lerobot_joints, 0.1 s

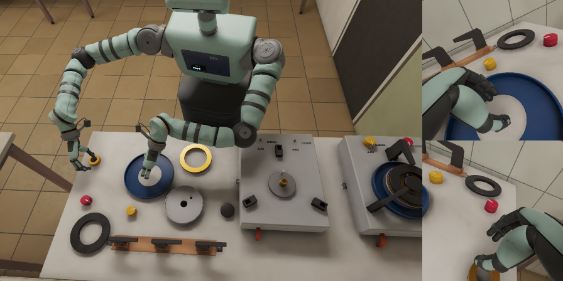R joints 41 78 -29 93 104 -52 36, 583 -358 828, -2 41 -91, 100 4 -1, 35, tips 13 16 105, 18 63 105, 4 63 105. L joints 83 15 -65 89 57 -98 138, 552 -135 827, 10 -40 -91, -97 -24 0, 35, tips 12 -16 104, 18 -63 105, 4 -63 105. Torso joints 156. Base. Camera 847 247 1673, -49 -17 -85, -28 96 -4
{"right_j1.pos": 40.9, "right_j2.pos": 77.9, "right_j3.pos": -29.3, "right_j4.pos": 92.7, "right_j5.pos": 103.8, "right_j6.pos": -52.0, "right_j7.pos": 35.6, "right_grip.pos": 43, "right_thumb_x.pos": 12.8, "right_thumb_y.pos": 15.6, "right_thumb_z.pos": 104.7, "right_index_x.pos": 17.7, "right_index_y.pos": 63.0, "right_index_z.pos": 105.2, "right_middle_x.pos": 3.5, "right_middle_y.pos": 63.3, "right_middle_z.pos": 105.4, "left_j1.pos": 82.5, "left_j2.pos": 15.3, "left_j3.pos": -65.4, "left_j4.pos": 88.8, "left_j5.pos": 57.0, "left_j6.pos": -98.1, "left_j7.pos": 138.3, "left_grip.pos": 43, "left_thumb_x.pos": 12.1, "left_thumb_y.pos": -15.9, "left_thumb_z.pos": 104.0, "left_index_x.pos": 17.7, "left_index_y.pos": -63.1, "left_index_z.pos": 105.2, "left_middle_x.pos": 3.5, "left_middle_y.pos": -63.2, "left_middle_z.pos": 105.4, "t1.pos": 156.2, "forward.pos": 0.0, "left.pos": 0.0, "turn_left.pos": 0.0}

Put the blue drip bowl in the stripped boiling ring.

{"right_j1.pos": 41.2, "right_j2.pos": 77.3, "right_j3.pos": -28.6, "right_j4.pos": 90.5, "right_j5.pos": 107.0, "right_j6.pos": -53.4, "right_j7.pos": 30.9, "right_grip.pos": 43, "right_thumb_x.pos": 12.6, "right_thumb_y.pos": 15.5, "right_thumb_z.pos": 104.4, "right_index_x.pos": 17.7, "right_index_y.pos": 62.7, "right_index_z.pos": 105.2, "right_middle_x.pos": 3.5, "right_middle_y.pos": 63.2, "right_middle_z.pos": 105.6, "left_j1.pos": 82.7, "left_j2.pos": 13.5, "left_j3.pos": -65.3, "left_j4.pos": 88.4, "left_j5.pos": 57.6, "left_j6.pos": -101.6, "left_j7.pos": 141.7, "left_grip.pos": 43, "left_thumb_x.pos": 12.3, "left_thumb_y.pos": -15.6, "left_thumb_z.pos": 104.1, "left_index_x.pos": 17.7, "left_index_y.pos": -62.7, "left_index_z.pos": 105.2, "left_middle_x.pos": 3.6, "left_middle_y.pos": -63.1, "left_middle_z.pos": 105.6, "t1.pos": 156.2, "forward.pos": 0.0, "left.pos": 0.0, "turn_left.pos": 0.0}
